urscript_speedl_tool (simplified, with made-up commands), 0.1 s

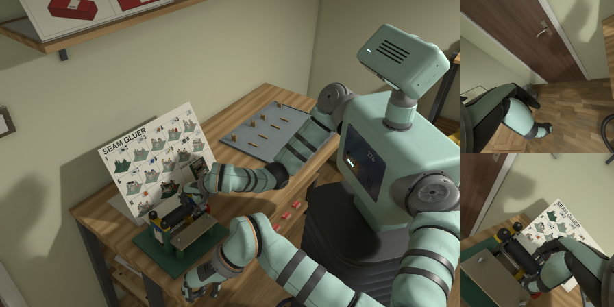R -118 813 793, -7 100 4, -77 -8 64, 38, tips 12 14 105, 20 65 105, 6 65 105. L -60 701 426, 0 100 0, 97 0 23, 20, tips 13 -16 104, 12 -62 105, 5 -36 62. Base. Camera 992, 0 61 79, 100 0 0

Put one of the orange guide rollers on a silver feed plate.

right: speedl(in_tool([-0.176, 0.154, -0.005, 0.02, 0.06, -0.41]), a=5)
right: rq_move(143)
right: set_thumb([0.000, 0.000, 0.000])
right: set_index([0.000, 0.000, 0.000])
right: set_middle([0.000, 0.000, 0.000])
left: speedl(in_tool([0.000, 0.000, 0.000, 0.00, 0.00, 0.00]), a=5)
left: rq_move(191)
left: set_thumb([0.000, 0.000, 0.000])
left: set_index([0.000, 0.000, 0.000])
left: set_middle([0.000, 0.000, 0.000])
set_base([0.000, 0.000, 0.00])
